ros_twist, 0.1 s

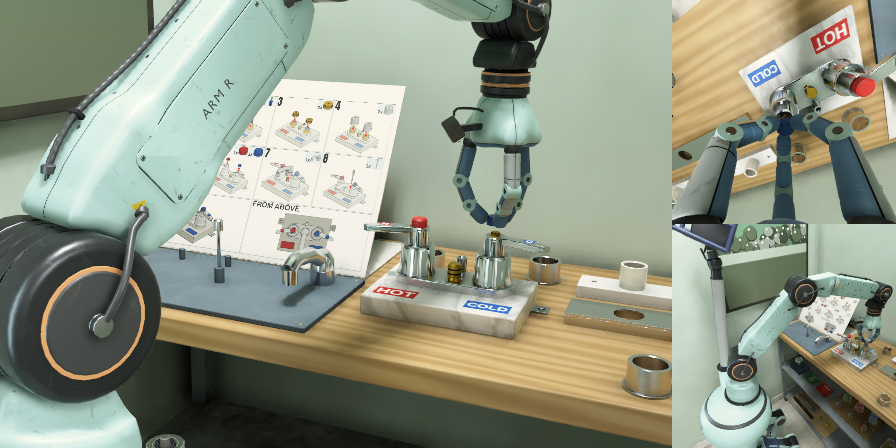R 561 -108 125, -1 0 -100, 75 66 -1, 16, tips 0 -14 146, 15 8 146, -14 8 146. Base. Camera -411 -476 387, 82 51 -26, 53 -85 1

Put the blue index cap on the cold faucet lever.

twist: {linear: {x: 0.005, y: -0.006, z: 0.000}, angular: {x: 0.00, y: 0.00, z: 0.00}}
gripper: {position: 0.001}
thumb: {thumb_x: 0.000, thumb_y: 0.000, thumb_z: 0.000}
index: {index_x: 0.000, index_y: 0.000, index_z: 0.000}
middle: {middle_x: 0.000, middle_y: 0.000, middle_z: 0.000}
cmd_vel: {linear: {x: 0.000, y: 0.000}, angular: {z: 0.00}}
